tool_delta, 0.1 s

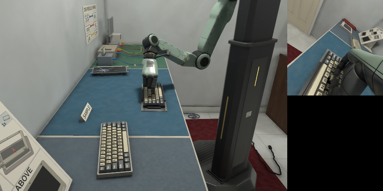R 47 462 1099, -1 100 0, -7 0 -100, 3, tips 23 39 129, 24 68 131, 8 54 76, -14 52 67. Base. Camera 505, 0 41 91, 100 0 0

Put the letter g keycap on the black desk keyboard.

R499500511500500499497t501505498i501496498m500499501r500500500 B500500500
